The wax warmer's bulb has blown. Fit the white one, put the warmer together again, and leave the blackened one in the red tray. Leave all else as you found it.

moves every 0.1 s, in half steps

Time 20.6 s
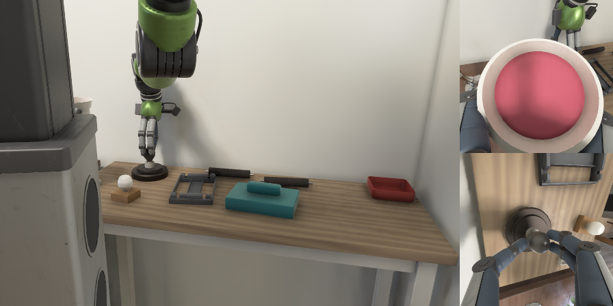C517 R446573498499594466497466406032t500477645i512525647m488526647e473502419 L405548472536569563587499451081t500550645i512454647m488450646e379515359

R507498495500566500500t500495500
R509498493500600500500t500496501m500502500
R509498493500622498500i500501500m500500501
R509498491500634498500
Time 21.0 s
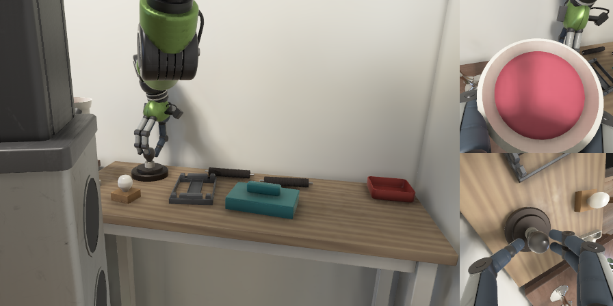C517 R446573498482594470452465419040t500472645i512528646m488529647e474503418 L405548472536569563587499451081t500550645i512454647m488450646e379515359

R507498491500636498500m500499500
R507500489500638500500
R505498491500638500500
R503500488500638500500
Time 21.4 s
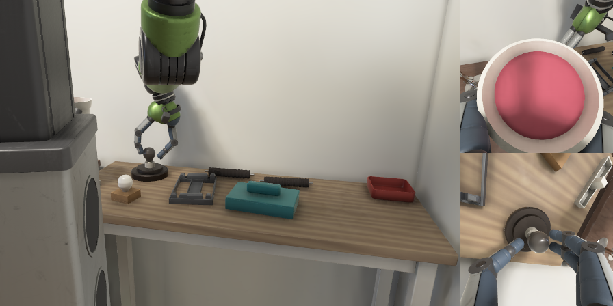C517 R447573497466594493408465480040t500471646i512529646m488528647e475505415 L405548472536569563587499451081t500550645i512454647m488450646e379515359

R499498490500636500500
R497498490500636500500
R495498489498636500500
R495498489498638500500
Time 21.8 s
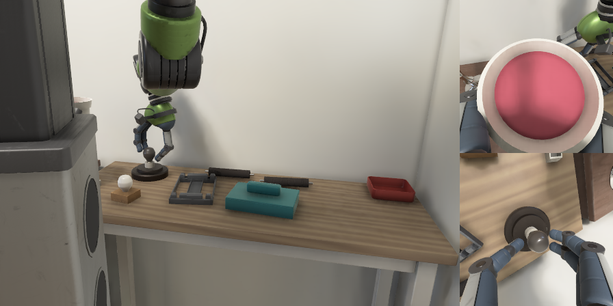C517 R447573496471594520423465553040t500471646i512529646m488528647e475506412 L405548472536569563587500451081t500550645i512454647m488450646e379515359

R493498491498638500500
R493498493500638500500
R491498495500636500500
R492498497500638500500
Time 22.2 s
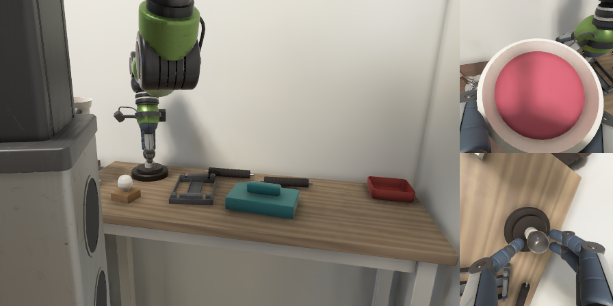C517 R446573495495594534486465593040t500471646i512529646m488528647e475507411 L405548472536569563587499451081t500550645i512454647m488450646e379515359

R492498499500638500500
R492498501500638500500
R492498503500638502500
R494500503500638502500
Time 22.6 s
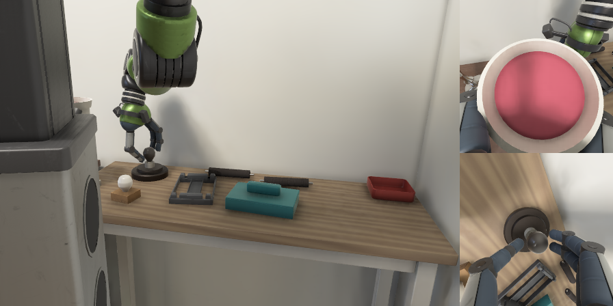C517 R445573496522594527559465573040t500471646i512529646m488528647e473506413 L405548472536569563587500451081t500550645i512454647m488450646e379515359

R496498504500626502500
R498498504500602500500
R500498502500570500500
R500498500500538500500
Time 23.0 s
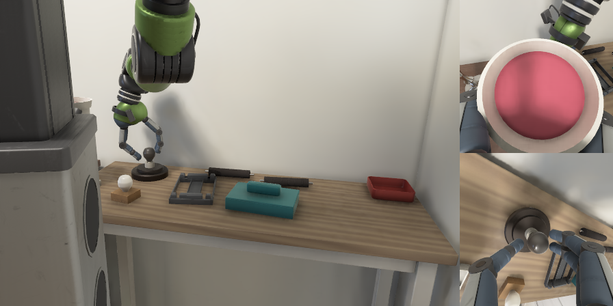C517 R444573496534594508591466523040t500471646i512529646m488528647e472504415 L405548472536569563587499451081t500550645i512454647m488450646e379515359

hold
hold
hold
hold
Rt500505500i500496500m500495500
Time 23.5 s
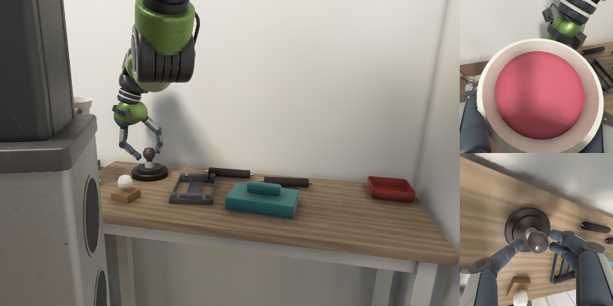C517 R444573496534594506592466517040t500471646i512529646m488528647e472504416 L405548472536569563587499451081t500550645i512454647m488450646e379515359

hold
Rt500505500i500496500m500495500
Rt500505500i500496500m500495500
Rt500505500i500496501m500499500
Rt500501500i500496501
